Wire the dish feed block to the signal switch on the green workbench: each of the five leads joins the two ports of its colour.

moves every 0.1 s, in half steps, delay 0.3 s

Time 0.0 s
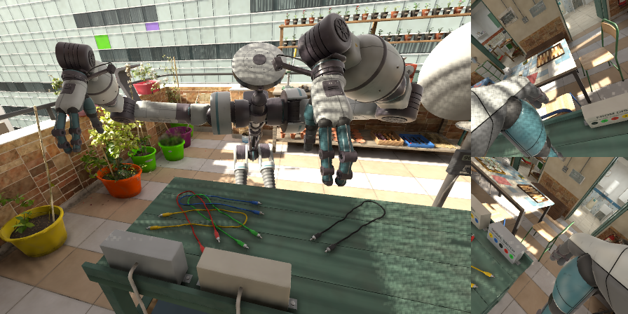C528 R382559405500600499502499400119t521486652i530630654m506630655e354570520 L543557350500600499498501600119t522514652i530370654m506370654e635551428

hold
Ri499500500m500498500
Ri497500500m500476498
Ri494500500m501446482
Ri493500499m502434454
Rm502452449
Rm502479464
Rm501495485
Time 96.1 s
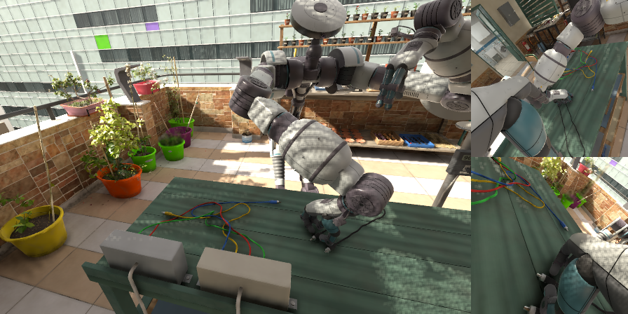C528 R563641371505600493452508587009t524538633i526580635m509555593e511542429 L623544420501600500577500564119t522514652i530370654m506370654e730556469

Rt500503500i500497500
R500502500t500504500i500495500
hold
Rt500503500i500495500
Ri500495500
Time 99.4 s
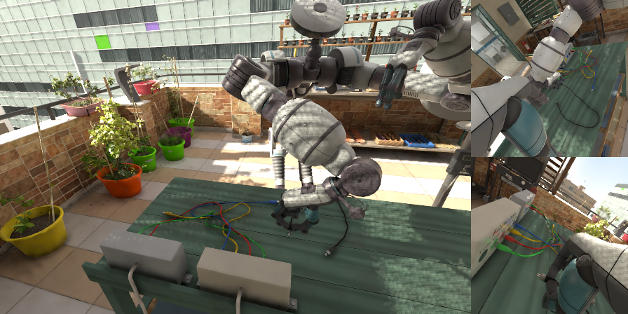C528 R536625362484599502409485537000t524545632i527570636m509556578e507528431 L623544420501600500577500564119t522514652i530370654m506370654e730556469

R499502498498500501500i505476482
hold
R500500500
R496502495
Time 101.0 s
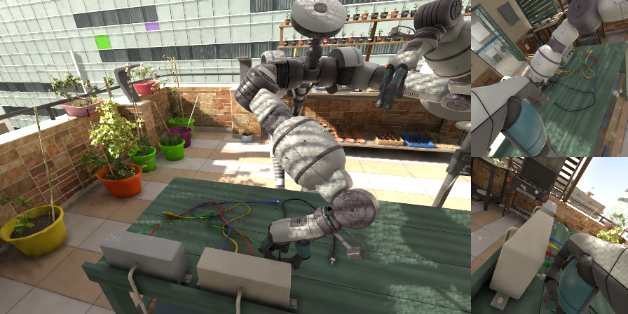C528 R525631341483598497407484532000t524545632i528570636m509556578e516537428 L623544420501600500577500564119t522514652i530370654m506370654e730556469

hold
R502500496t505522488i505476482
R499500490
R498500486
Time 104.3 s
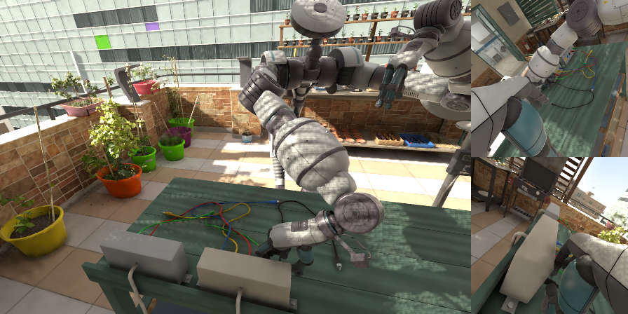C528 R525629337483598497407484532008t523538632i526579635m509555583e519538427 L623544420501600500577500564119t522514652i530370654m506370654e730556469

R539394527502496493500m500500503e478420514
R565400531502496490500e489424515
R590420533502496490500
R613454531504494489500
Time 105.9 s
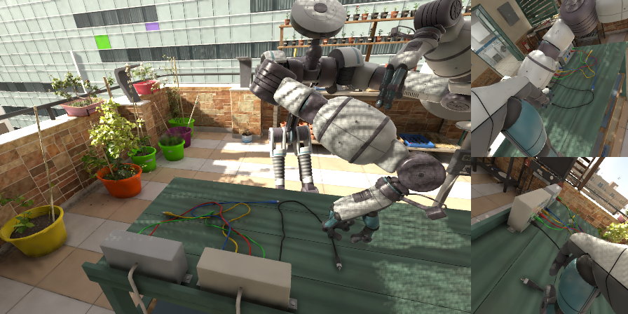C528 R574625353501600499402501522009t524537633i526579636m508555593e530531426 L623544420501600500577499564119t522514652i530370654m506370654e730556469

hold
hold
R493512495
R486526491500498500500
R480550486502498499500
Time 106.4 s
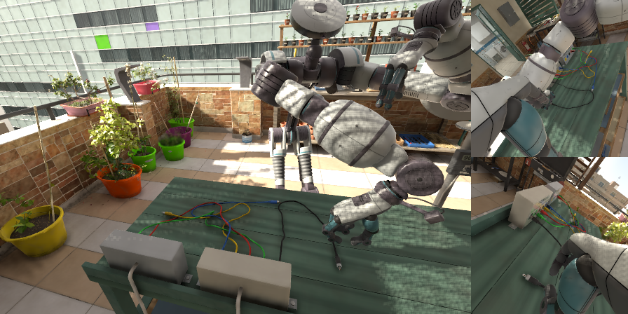C528 R574627353501600499402501522009t524537633i526579636m508555593e530531426 L623544420501600500577500564119t522514652i530370654m506370654e730556469

R478562484502496499500
R482560489
R493544495
R497526500
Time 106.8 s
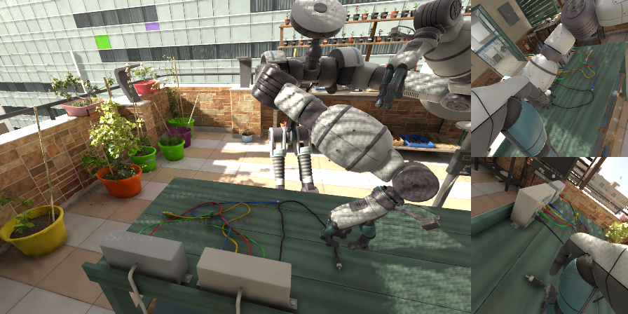C528 R571633351502600500402502521009t524537633i526579636m508555593e530537426 L623544420501600500577500564119t522514652i530370654m506370654e730556469

R500514500
R500506500
hold
hold
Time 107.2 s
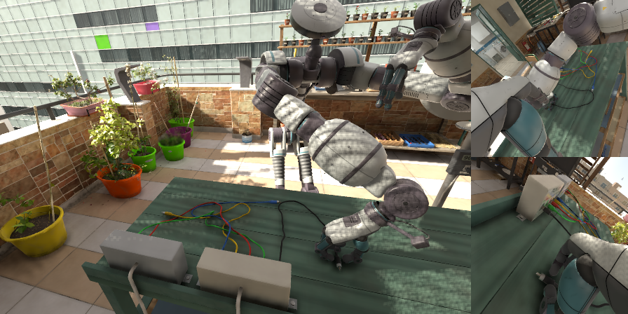C528 R570641350502600500402502520009t524537633i526579636m508555593e531541425 L623544420501600500577500564119t522514652i530370654m506370654e730556468

hold
Rt500501500i500498500
Rt500505500i500495500
hold
Ri500495500
Rt500503500i500495500
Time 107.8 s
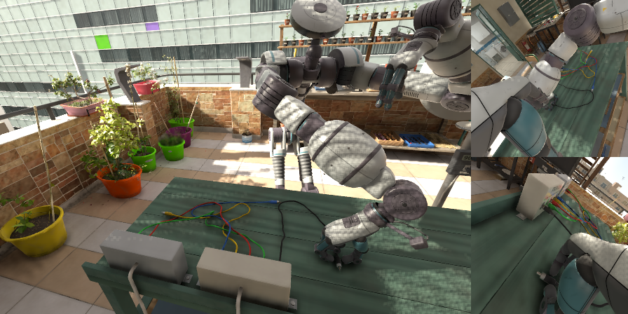C528 R570642350502600499402502520008t524538633i526578635m508555593e531541425 L623544420501600500577500564119t522514652i530370654m506370654e730556469

hold
Rt500499499i500499500
Rt501508495i501492495m500500498
Rt503518490i504484490m500499496
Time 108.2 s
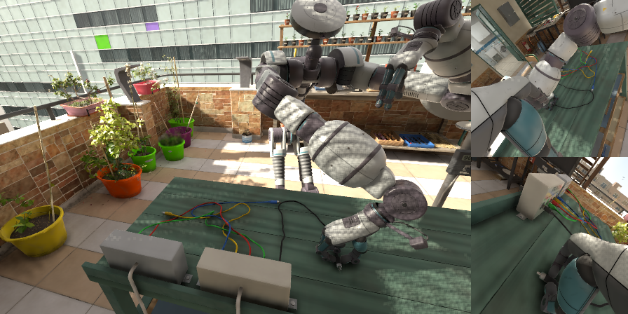C528 R570642350502600499402502520001t524542634i527572635m508555593e531541425 L623544420501600500577500564119t522514652i530370654m506370654e730556469

Rt504524486i505478486
Rm500500496
Rt504523488i505478486m500500496
Rm500500496
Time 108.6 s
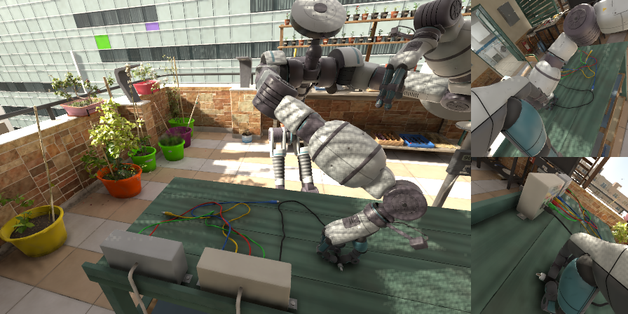C528 R570642350502600499402502520000t524544632i527570634m508554590e531541425 L623544420501600500577500564119t522514652i530370654m506370654e730556469

Rm500500496
Ri505477485m500500496
hold
Rm500500496
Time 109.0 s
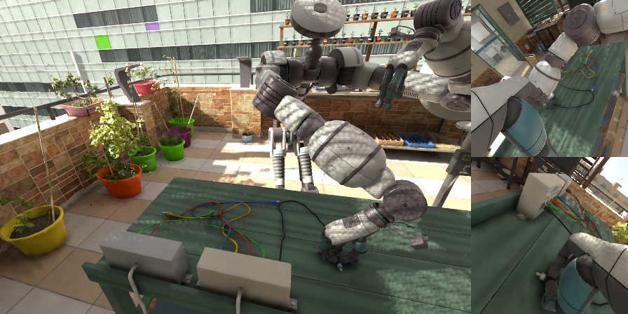C528 R570642350502600499402502520000t524545632i527570635m508554585e531541425 L623544420501600500577500564119t522514652i530370654m506370654e730556469

R500498500
R498492501
R498486501m500502499
R497474500
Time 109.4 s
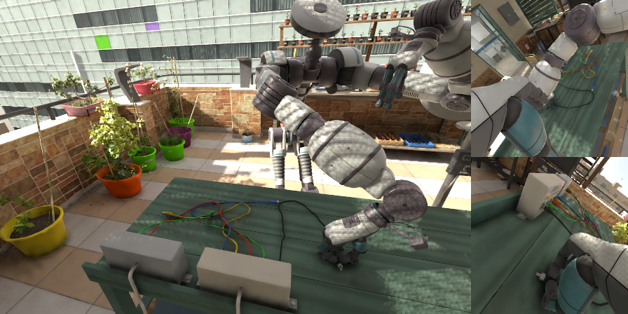C528 R570642350502600499402502520000t524545632i527570635m508554581e531541425 L623544420501600500577500564119t522514652i530370654m506370654e730556469

R497456500
R493428501
R490400504501502502500
R481382506e472422511
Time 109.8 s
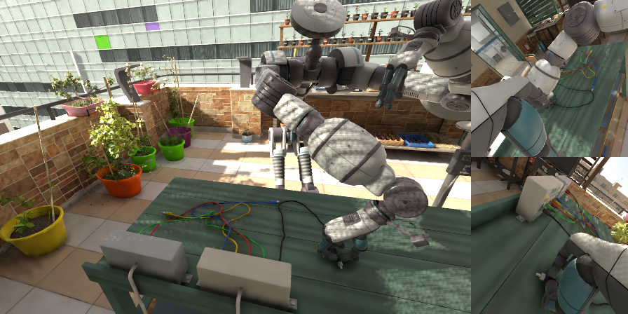C528 R569638350502600499402502520000t524545632i527570635m508556579e529538426 L623544420501600500577500564119t522514652i530370654m506370654e730556469

R471374509500504503500e467418513
R458374513501504504500
R448382519
R433390521501502504500
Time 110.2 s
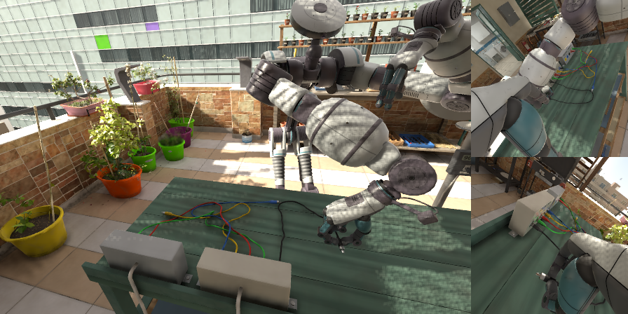C528 R566618351501600499402501521000t524545632i527570635m508556579e523523428 L623544420500600500577500564119t522514652i530370654m506370654e730556469

R418400524501504504500
R404416531501504504500
R394430534501504504500
R386448539501504504500e409460548
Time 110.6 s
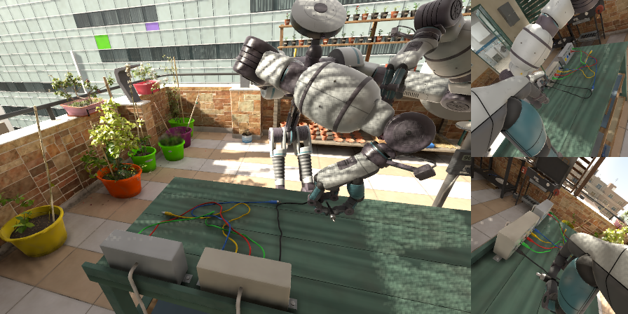C528 R555594355498600499403499523000t524545632i527570635m508556579e510510433 L623544420500600500577500564119t522514652i530370654m506370654e730556469

R380462539501504504500e409470551
R377474542502504506500e410480552
R375490543502504506500e412490554
R376494540501506504500
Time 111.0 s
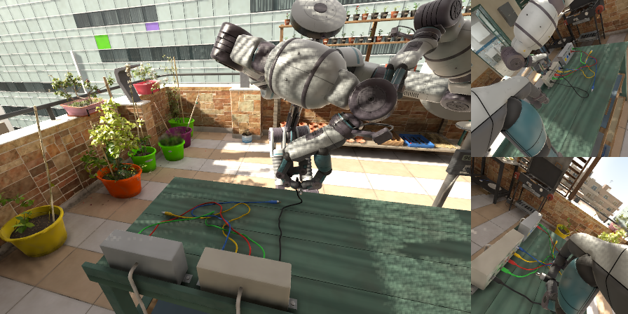C528 R533581362496600498403496525000t524545632i527570635m508556579e491501443 L623544420500600500577500564119t522514652i530370654m506370654e730556469

R374504541501506504500
R375514543502504506500t504522488i505477483
R376522540502504506500
R379532538500504506500e430518556
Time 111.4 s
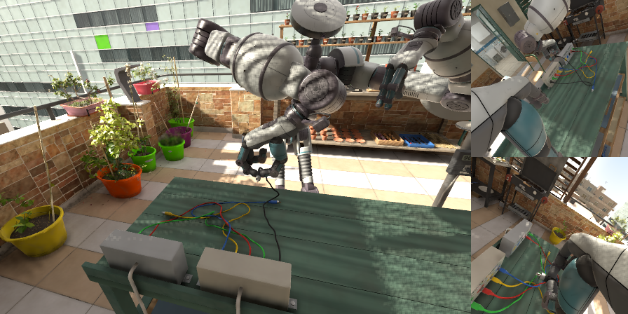C528 R508578370493600499404493528000t524545632i527570635m508556579e473501455 L623544420500600500577500564119t522514652i530370654m506370654e730556469

R382546535500504506500e437522553
R387558532
R395572529501502504500
R404586524501504504500
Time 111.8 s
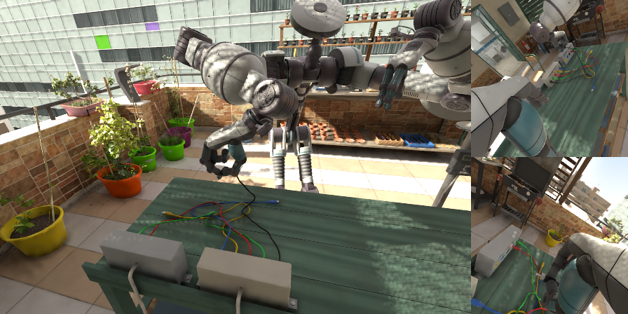C528 R486582377490599500405490531000t524545632i528570635m508556579e461504463 L623544420500600500577500564119t522514652i530370654m506370654e730556469

R415598519500504506500e466560519
R430606511500502506500e474566510
R446612508e480570502
R459602502500502503500e492566497
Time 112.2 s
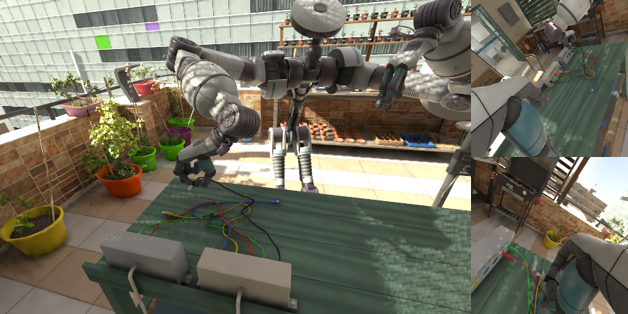C528 R461599383487599501406487533000t524545632i528570635m508556579e449514473 L623544420501600500577500564119t522514652i530370654m506370654e730556469

R470592502500502503500e498554491
R482562497
R492542499
R497522500
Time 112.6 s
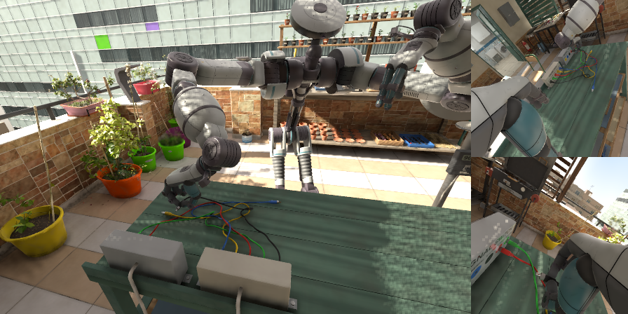C528 R450620385484599502407485534000t524545632i528570635m508556579e447527472 L623544420501600500577499564119t522514652i530370654m506370654e730556468

hold
R500502500
hold
Rt504521489
